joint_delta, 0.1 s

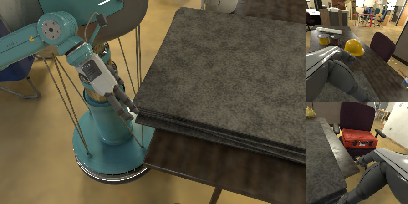R joints 12 23 -62 127 -13 -76 83, 319 6 125, 4 44 -90, 99 -10 0, 96, tips 16 -9 124, 22 99 126, 4 106 125. L joints -15 132 15 144 -101 100 32, 346 442 410, 59 41 -70, 60 -80 5, 96, tips 15 12 123, 21 -106 124, 4 -106 125. Torso joints 353. Camera 736 -99 618, -58 25 -78, 45 89 -5

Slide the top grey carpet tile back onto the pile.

R510530529597544428475500t499497500i499506498 L498501501500500500501500
